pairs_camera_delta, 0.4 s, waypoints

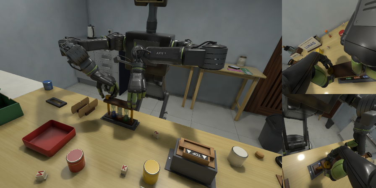R -162 7 664, -7 87 48, 97 -6 24, 27, tips 16 25 125, 24 67 126, 6 68 126, -10 42 56, -22 42 51. L -38 41 623, -6 87 49, 6 -49 87, 26, tips 16 -26 124, 25 -67 126, 6 -67 124, -10 -43 56, -22 -42 51. Base. Camera 466, 7 -88 -48

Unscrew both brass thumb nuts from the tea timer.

R: position x=+1 y=-3 z=+1 rotation rx=-3.1 ry=+40.6 rz=+22.4 grip=+1 thumb thumb_x=+0 thumb_y=-1 thumb_z=+0 index index_x=+0 index_y=+2 index_z=+0 middle middle_x=+0 middle_y=+1 middle_z=+0 ring ring_x=+0 ring_y=-1 ring_z=+8 little little_x=+0 little_y=-2 little_z=+5 | L: position x=+0 y=-3 z=+0 rotation rx=-2.6 ry=+40.7 rz=+22.9 grip=+2 thumb thumb_x=+0 thumb_y=+0 thumb_z=+0 index index_x=-1 index_y=-2 index_z=+0 middle middle_x=+0 middle_y=-1 middle_z=+1 ring ring_x=+0 ring_y=+0 ring_z=+3 little little_x=+0 little_y=+1 little_z=+3 | base forward=+0 left=+0 turn_left=+0.0
